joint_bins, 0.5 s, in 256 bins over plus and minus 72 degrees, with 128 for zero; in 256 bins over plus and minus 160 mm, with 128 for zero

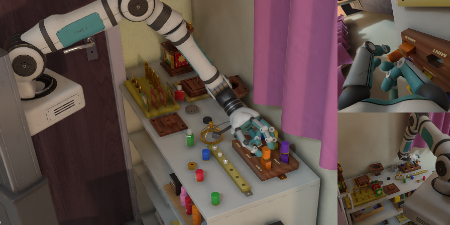R joints 34 64 86 88 -51 -144, 491 -531 86, -17 -83 -53, 96 -2 -26, 31, tips 0 -26 147, -22 7 87, -9 -14 111, -16 21 146, -39 -13 146. Torso joints 766. Base. Camera -594 -1286 1115, 57 61 -55, 69 -72 -8

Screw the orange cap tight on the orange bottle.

142 117 156 46 143 164 53 128 128 128 128 128 128 128 128 128 128 128 128 128 128 128 128 128 128 128
